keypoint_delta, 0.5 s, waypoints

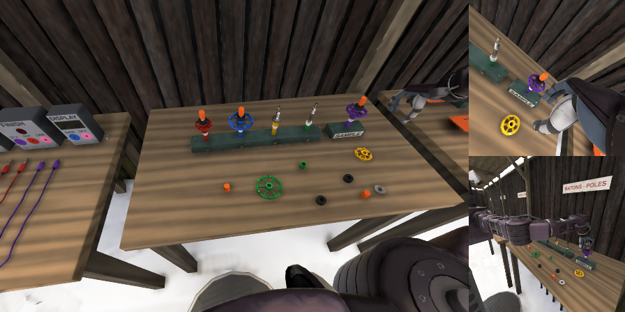R 482 361 439, 0 100 0, -6 0 100, 41, tips 13 13 105, 20 67 105, 5 66 105, -8 34 55, -18 33 50. Base. Camera 560, 0 79 62, 100 0 0

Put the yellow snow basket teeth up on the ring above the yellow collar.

R499546500501501510501501489t500505500i499495500m500495500r500500500l500500500 B500500500
